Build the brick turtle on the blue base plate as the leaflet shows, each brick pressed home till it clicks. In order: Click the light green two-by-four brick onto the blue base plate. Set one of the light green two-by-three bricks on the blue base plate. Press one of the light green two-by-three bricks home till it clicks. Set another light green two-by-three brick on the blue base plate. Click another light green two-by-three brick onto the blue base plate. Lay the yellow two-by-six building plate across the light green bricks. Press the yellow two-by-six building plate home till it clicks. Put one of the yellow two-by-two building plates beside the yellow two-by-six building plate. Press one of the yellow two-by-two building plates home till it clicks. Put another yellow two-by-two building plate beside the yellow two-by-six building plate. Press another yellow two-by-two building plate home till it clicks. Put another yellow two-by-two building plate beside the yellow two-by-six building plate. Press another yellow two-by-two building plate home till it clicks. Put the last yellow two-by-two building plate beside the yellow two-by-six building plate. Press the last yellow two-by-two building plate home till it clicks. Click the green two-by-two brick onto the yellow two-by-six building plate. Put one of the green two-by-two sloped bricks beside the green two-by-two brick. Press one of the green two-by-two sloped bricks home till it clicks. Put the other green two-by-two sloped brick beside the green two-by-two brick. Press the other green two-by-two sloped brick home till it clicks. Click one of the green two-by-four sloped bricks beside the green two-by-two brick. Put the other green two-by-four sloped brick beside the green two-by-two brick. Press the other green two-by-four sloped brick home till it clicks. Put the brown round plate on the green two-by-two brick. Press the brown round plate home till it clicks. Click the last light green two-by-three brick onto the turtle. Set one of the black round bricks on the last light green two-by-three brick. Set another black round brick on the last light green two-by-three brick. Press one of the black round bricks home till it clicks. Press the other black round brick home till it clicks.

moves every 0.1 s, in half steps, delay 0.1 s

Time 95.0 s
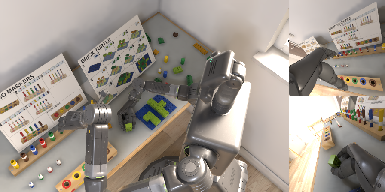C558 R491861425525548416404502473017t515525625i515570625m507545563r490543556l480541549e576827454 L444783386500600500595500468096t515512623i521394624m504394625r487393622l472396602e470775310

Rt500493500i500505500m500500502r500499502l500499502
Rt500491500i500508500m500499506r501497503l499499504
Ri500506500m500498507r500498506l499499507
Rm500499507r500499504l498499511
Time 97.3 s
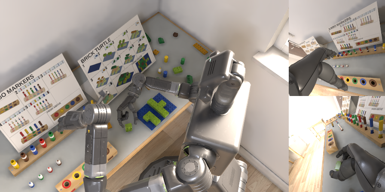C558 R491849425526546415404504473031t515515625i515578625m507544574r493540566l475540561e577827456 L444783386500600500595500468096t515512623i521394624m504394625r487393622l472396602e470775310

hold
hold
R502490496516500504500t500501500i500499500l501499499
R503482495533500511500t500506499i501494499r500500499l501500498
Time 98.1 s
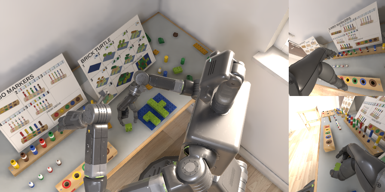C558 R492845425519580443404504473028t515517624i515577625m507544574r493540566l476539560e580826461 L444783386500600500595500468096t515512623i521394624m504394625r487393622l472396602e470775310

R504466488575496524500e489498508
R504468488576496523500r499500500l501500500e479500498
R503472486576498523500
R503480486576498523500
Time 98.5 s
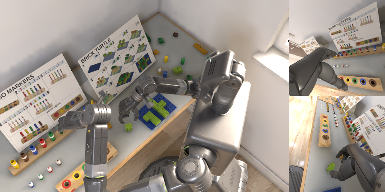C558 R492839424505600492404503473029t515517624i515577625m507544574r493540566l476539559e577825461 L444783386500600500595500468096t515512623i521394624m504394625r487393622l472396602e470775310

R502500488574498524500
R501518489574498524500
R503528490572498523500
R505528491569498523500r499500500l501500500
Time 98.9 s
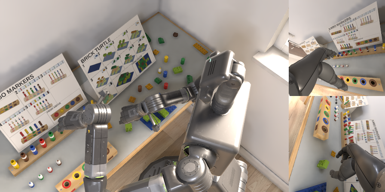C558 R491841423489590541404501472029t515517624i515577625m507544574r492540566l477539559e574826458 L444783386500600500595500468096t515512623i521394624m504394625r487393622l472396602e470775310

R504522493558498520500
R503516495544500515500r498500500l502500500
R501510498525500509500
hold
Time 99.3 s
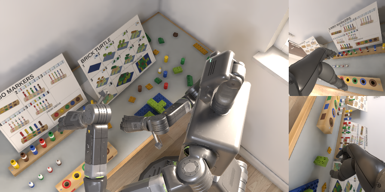C558 R491844423480571567404500472028t515517624i515577625m507544574r490540566l478539559e575827454 L444783386500600500595500468096t515512623i521394624m504394625r487393622l472396602e470775310

hold
R501498503
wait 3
R501498503
hold
hold
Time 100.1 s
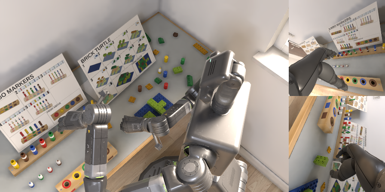C558 R491845423480571567404500472028t515517624i515577625m507544574r490540566l479539559e575827455 L444783386500600500595500468096t515512623i521394624m504394625r487393622l472396602e470775310

hold
R500510500
R499522502502502501500
R500544500
R502556501
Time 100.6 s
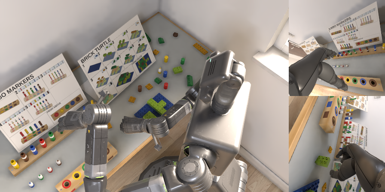C558 R491849424480570568404500473028t515517624i515577625m507544574r490540566l479539559e576827454 L444783386500600500595500468096t515512623i521394624m504394625r487393622l472396602e470775310

R502554501e508500506
R502538501
R500518500
hold
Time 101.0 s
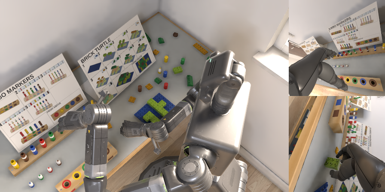C558 R491858424480570568404500473028t515517624i515577625m507544574r490540566l479539559e577827455 L444783386500600500595500468096t515512623i521394624m504394625r487393622l472396602e470775310

hold
R502498501
hold
Rt500505500i500495500
hold
Ri500495500
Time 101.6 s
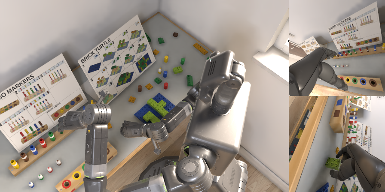C558 R491858424480570568404500472024t515520624i515573625m507544574r490540566l479539559e577827455 L444783386500600500595500468096t515512623i521394624m504394625r487393622l472396602e470775310

Rt500504500i500495500
Ri500495500
Rt500503500i500495500
Rt500503500i500495500
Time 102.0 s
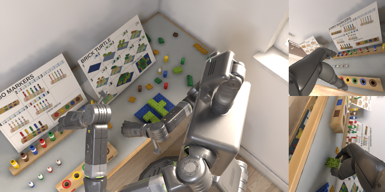C558 R491858424480570568404500472018t515523624i515568626m507544574r490540566l479539559e577827455 L444783386500600500595500468096t515512623i521394624m504394625r487393622l472396602e470775310

Rt500501500i500499500
Rt500506499i501493498r500500499
Rt501514497i502486496m500500497r500500497l501501498
Rt502520495i503481494
Rm500500497r500500497l501500497
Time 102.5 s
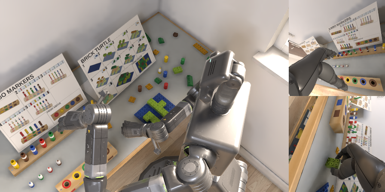C558 R491858424480570568404500473015t515524624i515566625m507544572r490540564l479539558e577827455 L444783386500600500595500468096t515512623i521394624m504394625r487393622l472396602e470775310

Rt502520494i503481494m500500497r500500497l500500497
Rm500500497r500500497
Rm500500497r500500497l500500498
Rm500500497r500500497l500501498
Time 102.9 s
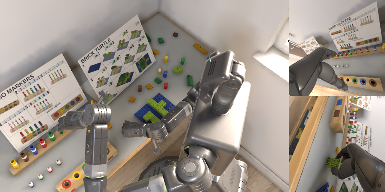C558 R491858424480570568404500473014t515525624i515566625m507544568r490540561l479539555e577827455 L444783386500600500595500468096t515512623i521394624m504394625r487393622l472396602e470775310

hold
R500496500m500500497r500501498l500501498
R502480501
R501460503496500498500
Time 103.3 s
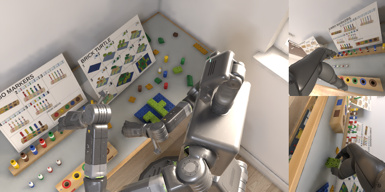C558 R491857424480570568404500472014t515525624i515566625m507544566r490540558l479540553e577827455 L444783386500600500595500468096t515512623i521394624m504394625r487393622l472396602e470775310

R500448504479500493500m500501498r499501499l500501499
R499444506457500486500
R497438510441502482500
R497432514433502480500r500501499l500501499e488490530
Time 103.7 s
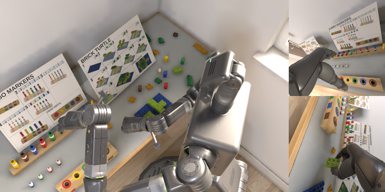C558 R491848424485583554404500472015t515525624i515566625m507545563r490541557l478541552e576827458 L444783386500600500595500468096t515512623i521394624m504394625r487393622l472396602e470775310

R495440518429500480500
R495460522429498480500
R495502522427500479500
R497540519427500479500
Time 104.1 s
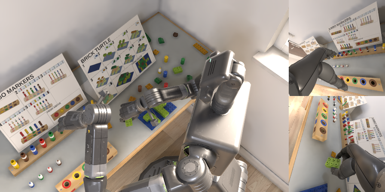C558 R490838426498600508404500472015t515525624i515566625m507545563r490542556l478542551e576824464 L444783386500600500595500468096t515512623i521394624m504394625r487393622l472396602e470775310

R499564515427500479500
R497566514429500480500
R498564512433502480500e514502496
R497560510437502482500e502506488
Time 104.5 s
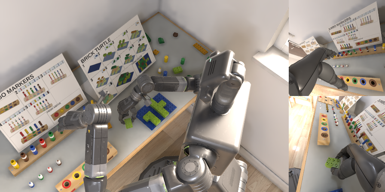C558 R490851427512591460404501472015t515525624i515566625m507545563r490542556l478542551e582823467 L444783386500600500595500468096t515512623i521394624m504394625r487393622l472396602e470775310

R500550504447500485500e492508485
R499538502460500490500
R500520500478500495500
hold
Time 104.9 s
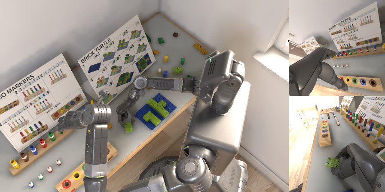C558 R490860428520571433404501472015t515525624i515566625m507545563r490542556l478542551e580825464 L444783386500600500595500468096t515512623i521394624m504394625r487393622l472396602e470775310

hold
R503498499
hold
hold
hold
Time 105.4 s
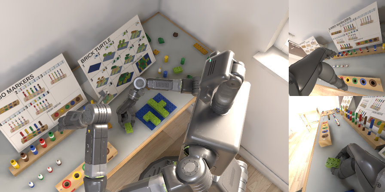C558 R490860428520570432404501472015t515525624i515566625m507545563r490542556l478542551e580825464 L444783386500600500595500468096t515512623i521394624m504394625r487393622l472396602e470775310

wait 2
R501508498
R501516498
R501516498
R503508499
R503504499
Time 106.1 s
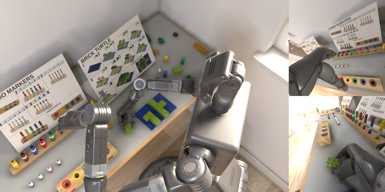C558 R490863427520570432404501472015t515525624i515566625m507545563r490542556l478542551e580825463 L444783386500600500595500468096t515512623i521394624m504394625r487393622l472396602e470775310

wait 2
Rt501514497i502485496r500501500
Rt500505499i500495499
Rt500499500i500501500r500499500
R503500499t500499500i500501500r500499500
Rt500498500i500502500
Rt500498500i500502500
Rt500494500i500506500m500500502r500500501l500499501
